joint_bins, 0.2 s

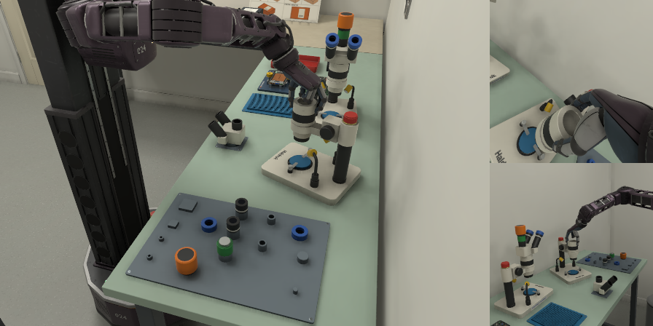R joints 103 25 -112 98 61 -65 86, 570 -40 200, 0 0 -100, 100 -4 0, 51, tips 14 7 105, 20 71 106, 5 71 105, -9 36 47, -18 36 42. Torso joints 690. Base. Camera 673 -917 651, -23 78 -59, 96 29 0

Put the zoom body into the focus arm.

128 126 129 126 129 126 131 113 128 128 128 128 128 128 128 128 128 128 128 128 128 128 128 128 128 128 128
